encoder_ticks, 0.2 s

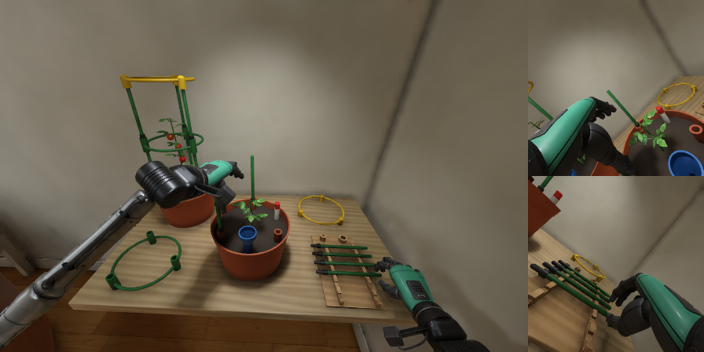R joints -19 20 16 117 15 -16 9, 484 -374 61, 63 -8 -77, 77 -8 63, 20, tips 15 30 124, 24 64 126, 6 64 125, -10 40 66, -21 39 60. L joints 56 32 -39 112 29 -64 29, 607 48 286, 42 -20 -89, -81 37 -47, 96, tips 15 9 124, 21 -102 125, 4 -103 125, -13 -103 122, -27 -98 105. Torso joints 201. Base. Head -4 19. Camera 174 -7 574, 87 -7 -49, -7 -100 1
1831,2273,2229,3383,2219,1870,2151,20,15,30,124,24,64,126,6,64,125,-10,40,66,-21,39,60,2684,2408,1603,3327,2381,1320,2377,96,15,9,124,21,-102,125,4,-103,125,-13,-103,122,-27,-98,105,201,0,0,2048,2002,2263

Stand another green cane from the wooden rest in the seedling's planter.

1833,2271,2230,3380,2222,1866,2154,20,15,30,124,23,64,125,6,64,125,-10,40,65,-21,39,60,2684,2408,1603,3327,2381,1321,2377,96,15,9,124,21,-102,125,4,-102,126,-13,-103,122,-28,-101,104,201,0,0,2048,2001,2264
